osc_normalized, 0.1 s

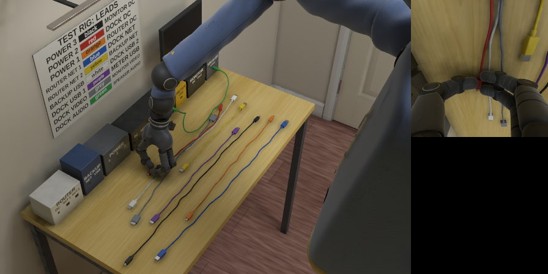R 814 -154 9, 2 23 -97, -100 9 0, 3, tips 0 -15 159, 15 10 161, -15 11 162. Base. Camera -13 810 1370, 39 -61 -69, -84 -55 0

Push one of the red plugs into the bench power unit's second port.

[0.000, 0.000, 0.000, 0.000, 0.000, 0.000, 0.99, 0.000, 0.000, 0.000, 0.000, -0.012, -0.004, 0.000, 0.000, 0.000, 0.000, 0.000, 0.000]
